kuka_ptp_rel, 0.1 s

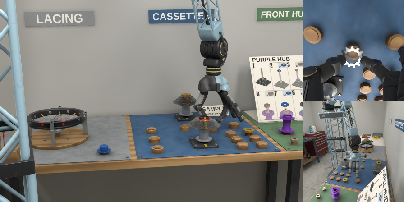R joints -33 81 -1 77 1 22 42, 666 385 58, 0 0 -100, 98 -18 0, 31, tips 0 -28 175, 30 102 173, 0 26 178, -30 107 170. Torso joints 927. Base. Camera -48 -920 489, 32 92 -24, 94 -33 -2

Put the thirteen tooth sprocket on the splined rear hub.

PTP_REL {A1 1.05, A2 -1.89, A3 1.01, A4 3.27, A5 -2.90, A6 -1.40, A7 -4.89}
GRIP(15.9)
SET_index({index_x 0.0, index_y -3.0, index_z 1.8})
SET_ring({ring_x 0.0, ring_y -2.7, ring_z 1.7})
